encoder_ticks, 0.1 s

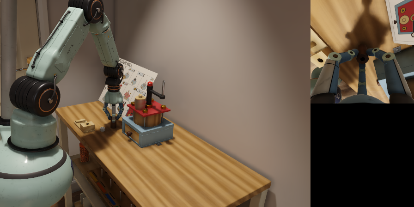R joints -29 30 114 -6 30 90, 376 223 53, 0 1 -100, 56 -83 -1, 24, tips 0 -19 146, 17 10 147, -18 10 146. Torso joints 283. Base. Camera -203 -941 641, 54 76 -36, 82 -57 5
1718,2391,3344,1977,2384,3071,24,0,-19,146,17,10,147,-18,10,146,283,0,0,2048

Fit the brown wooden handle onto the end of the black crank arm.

1717,2385,3344,1978,2389,3071,9,0,-6,141,1,1,138,-2,2,138,283,0,0,2048
